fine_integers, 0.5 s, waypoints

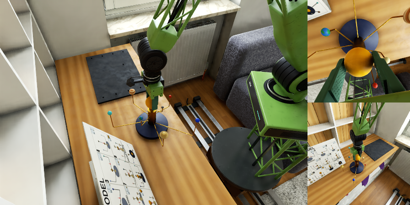R 659 201 165, 0 0 -100, 49 -87 0, 53. Base. Camera 581 738 786, 9 -66 -75, -99 -14 1
65863,20113,16495,30364,8008,-44,5263,0,0,0

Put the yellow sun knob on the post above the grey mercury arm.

65859,20124,16495,30364,8015,-54,6763,11,-16,0
